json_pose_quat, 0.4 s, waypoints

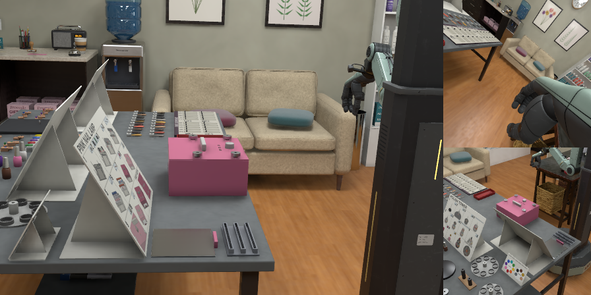R 510 -1 179, 0 1 -100, 99 11 0, 33, tips 19 30 149, 31 82 150, 8 82 150, -13 49 80. Base. Camera -1446 701 577, 96 -10 -27, -9 -100 4
{"arm": {"position": [0.510, -0.001, 0.179], "rotation": [0.001, -0.668, -0.744, -0.003], "gripper": 0.033, "thumb": [0.019, 0.030, 0.149], "index": [0.031, 0.082, 0.150], "middle": [0.008, 0.082, 0.150], "ring": [-0.013, 0.049, 0.080]}, "base": [0.000, 0.000, 0.000]}

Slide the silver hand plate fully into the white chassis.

{"base": [-0.107, 0.000, -0.001]}
